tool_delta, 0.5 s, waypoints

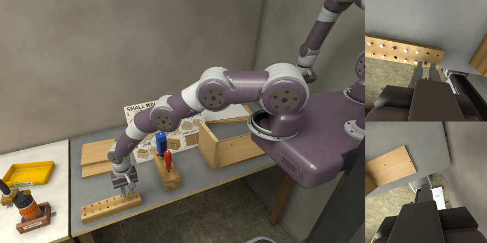R 540 535 974, 0 100 -1, 98 0 19, 0. L -237 778 604, 0 100 0, 92 0 39, 20. Base. Camera 1659, -1 57 82, 100 2 0

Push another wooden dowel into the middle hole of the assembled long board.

R500500500500500500500 L501500528500500500500 B500500500
